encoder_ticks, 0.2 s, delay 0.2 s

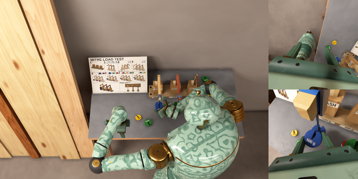R joints 58 19 -97 112 46 -107 -55, 413 -11 130, 64 8 -76, 13 -99 1, 55. L joints 83 71 -75 130 136 -122 -24, 333 301 310, -6 0 -100, 83 -56 -5, 78. Torso joints 420. Base. Camera -291 501 1961, 44 -21 -87, -50 -86 -5
2713,2260,946,3327,2570,835,1422,55,2997,2860,1198,3524,3595,664,1776,78,420,0,0,2048

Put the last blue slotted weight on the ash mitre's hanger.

2737,2287,950,3310,2562,897,1380,45,2996,2861,1198,3525,3595,664,1775,78,420,0,0,2048
